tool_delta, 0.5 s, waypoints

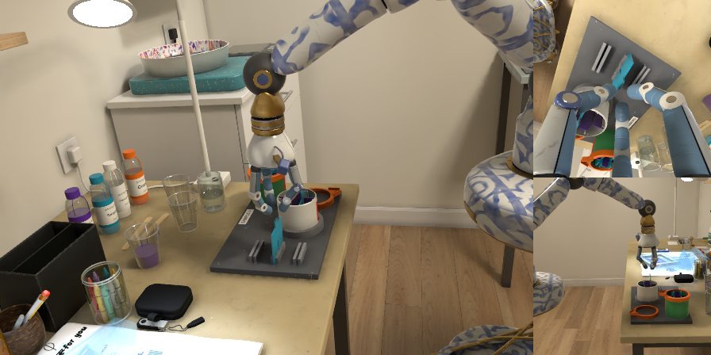R -35 432 829, -4 100 1, -96 -4 27, 17, tips 0 -17 147, 14 8 147, -14 8 147. Camera 566, -5 41 91, 99 11 0

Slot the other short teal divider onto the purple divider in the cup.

R499501521500500500495t500504500i497498500m503499500
